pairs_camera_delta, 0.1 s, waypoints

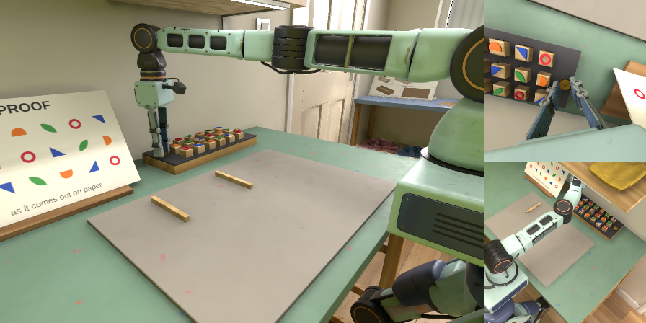R -227 -39 787, 1 93 36, -19 35 -92, 24. Base. Camera 301, 0 -93 -36

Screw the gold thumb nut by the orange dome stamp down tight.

position x=+1 y=+0 z=-1 rotation rx=+0.2 ry=+23.9 rz=+9.2 grip=-11 | base forward=+0 left=+0 turn_left=+0.0
